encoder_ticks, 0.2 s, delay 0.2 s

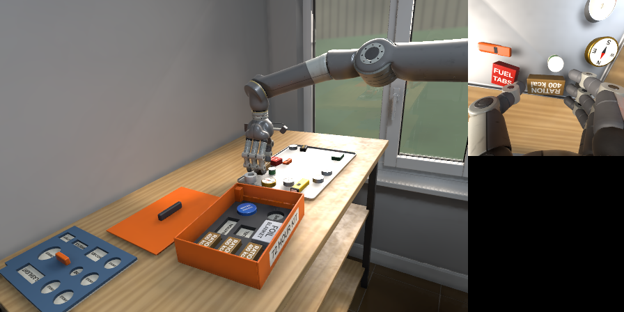R joints 15 84 34 27 -61 87 -120, 832 -93 41, 2 0 -100, -9 100 0, 80, tips 0 -53 176, 30 51 178, 0 51 178, -30 51 178. Torso joints 861. Base. Camera 260 825 484, 57 -74 -35, -81 -58 -9
2214,3001,2436,2356,1359,3036,686,80,0,-53,176,30,51,178,0,51,178,-30,51,178,861,0,0,2048

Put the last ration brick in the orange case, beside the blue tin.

2213,3003,2435,2354,1359,3034,686,73,0,-48,176,30,46,178,0,46,178,-30,46,178,861,0,0,2048
